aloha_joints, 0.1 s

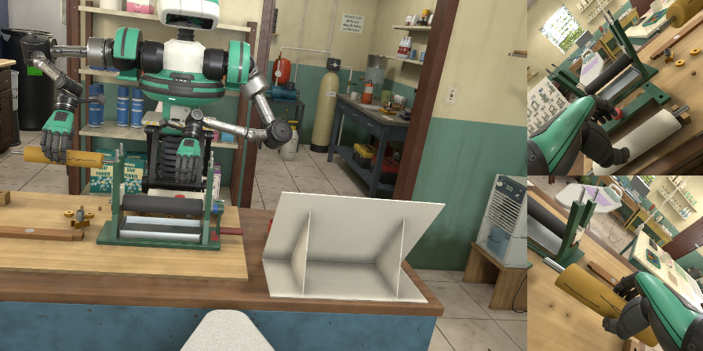R joints 54 86 -70 125 49 -52 52, 426 -315 188, 1 -1 -100, 100 1 1, 41, tips 15 18 124, 21 74 126, 4 74 125, -13 74 122, -28 72 109. L joints 25 36 -69 131 -6 -87 71, 340 31 118, 14 -3 -99, -99 6 -14, 61, tips 15 -9 124, 21 -84 125, 4 -85 125, -12 -85 122, -27 -87 110. Torso joints 427. Base. Camera 1789 88 630, -94 14 -31, 11 99 12
[0.429, 0.636, -1.198, 2.291, -0.111, -1.527, 1.238, 0.63, 0.015, -0.009, 0.124, 0.021, -0.084, 0.125, 0.004, -0.085, 0.125, -0.012, -0.085, 0.122, -0.027, -0.087, 0.110, 0.945, 1.506, -1.215, 2.186, 0.861, -0.910, 0.909, 0.43, 0.015, 0.018, 0.124, 0.021, 0.074, 0.126, 0.004, 0.074, 0.125, -0.013, 0.074, 0.122, -0.028, 0.072, 0.109, 0.427, 0.000, 0.000, 0.000]

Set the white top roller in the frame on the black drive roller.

[0.426, 0.602, -1.223, 2.277, -0.155, -1.593, 1.283, 0.63, 0.015, -0.009, 0.124, 0.021, -0.085, 0.125, 0.004, -0.085, 0.125, -0.012, -0.085, 0.122, -0.027, -0.087, 0.110, 0.948, 1.507, -1.212, 2.190, 0.865, -0.916, 0.908, 0.27, 0.016, 0.051, 0.114, 0.021, 0.058, 0.122, 0.005, 0.065, 0.122, -0.012, 0.069, 0.120, -0.028, 0.071, 0.109, 0.427, 0.000, 0.000, 0.000]
